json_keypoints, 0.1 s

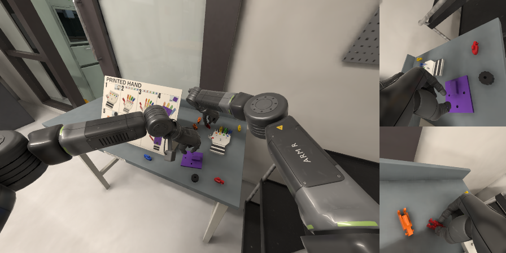R 692 -278 30, 11 2 -99, 13 -99 0, 1, tips 15 36 125, 16 60 126, 6 45 63, -10 42 56, -22 41 51. L 478 -111 65, 23 1 -97, -3 100 0, 5, tips 15 -32 125, 15 -62 126, 6 -44 74, -10 -40 66, -21 -40 60. Base. Head -14 32. Camera 144 -22 471, 76 -20 -62, -24 -97 3
{"right": {"points": [678.6, -279.8, 149.6, 690.7, -267.1, 30.4, 693.5, -288.3, 30.4], "thumb": [14.7, 36.2, 125.1], "index": [16.2, 60.4, 126.0], "middle": [6.2, 44.8, 63.2], "ring": [-10.4, 42.1, 56.3], "little": [-22.0, 41.3, 51.2]}, "left": {"points": [450.7, -112.2, 181.5, 477.3, -98.5, 64.6, 478.1, -123.9, 64.6], "thumb": [14.8, -32.4, 124.6], "index": [15.3, -61.9, 125.8], "middle": [6.3, -43.7, 74.4], "ring": [-9.9, -40.2, 66.2], "little": [-21.5, -39.5, 59.9]}, "base": [0.0, 0.0, 0.000], "head": [-0.240, 0.551]}

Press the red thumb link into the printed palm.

{"right": {"points": [683.7, -280.4, 160.5, 687.0, -265.0, 40.7, 696.6, -290.8, 40.8], "thumb": [14.7, 30.8, 124.0], "index": [15.2, 62.4, 125.0], "middle": [6.2, 43.8, 70.2], "ring": [-10.4, 41.1, 62.3], "little": [-21.0, 39.3, 56.2]}, "left": {"points": [448.3, -154.7, 174.6, 490.1, -143.8, 62.0, 489.1, -169.1, 62.0], "thumb": [15.6, -32.5, 125.0], "index": [15.0, -62.6, 125.8], "middle": [6.2, -43.3, 74.0], "ring": [-9.9, -40.3, 66.2], "little": [-21.2, -39.5, 60.0]}, "base": [-0.2, 0.0, 0.000]}
